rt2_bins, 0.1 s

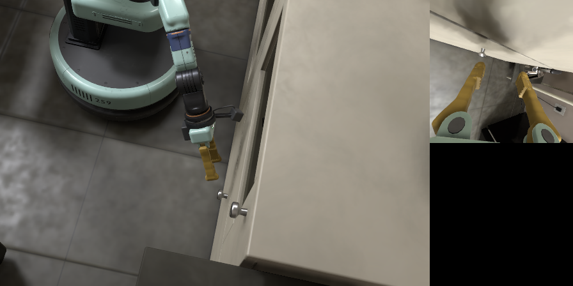R 343 -433 390, 41 -48 -78, 0 -85 53, 59. Camera 307 -927 1549, 2 43 -90, 98 18 11

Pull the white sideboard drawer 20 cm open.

0 128 128 121 128 128 128 104
